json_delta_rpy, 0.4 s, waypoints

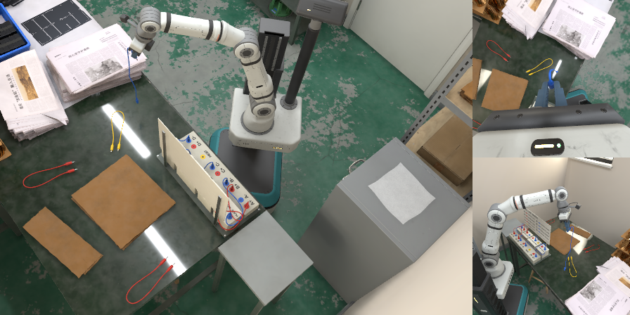R 138 -542 484, -9 -33 -94, -97 25 1, 11. Base. Camera 1343 -179 1888, -50 4 -87, -9 99 10

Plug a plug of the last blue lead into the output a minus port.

{"arm": {"position": {"x": 54.1, "y": 150.6, "z": 41.6}, "rotation": {"roll": -2.9, "pitch": 0.5, "yaw": 9.7}, "grip": 0.00}}
